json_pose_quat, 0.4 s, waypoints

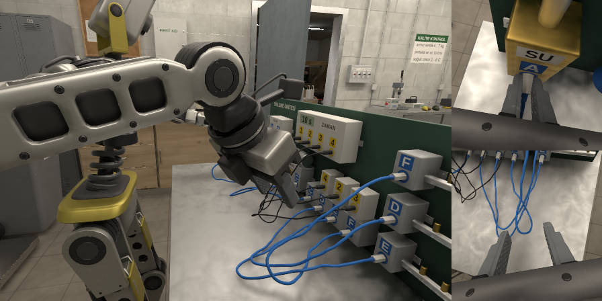R 341 -395 284, 53 26 -81, 43 -90 0, 45. L 619 431 73, 66 1 -75, 0 -100 -1, 13. Base. Camera 197 -696 445, 20 94 -29, 98 -20 1
{"right": {"position": [0.341, -0.395, 0.284], "rotation": [0.070, -0.928, -0.207, -0.303], "gripper": 0.045}, "left": {"position": [0.619, 0.431, 0.073], "rotation": [0.003, -0.935, -0.001, -0.355], "gripper": 0.013}, "base": [0.000, 0.000, 0.000]}

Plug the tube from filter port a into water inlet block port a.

{"left": {"position": [0.615, 0.432, 0.077], "rotation": [0.003, -0.936, -0.002, -0.352], "gripper": 0.031}}
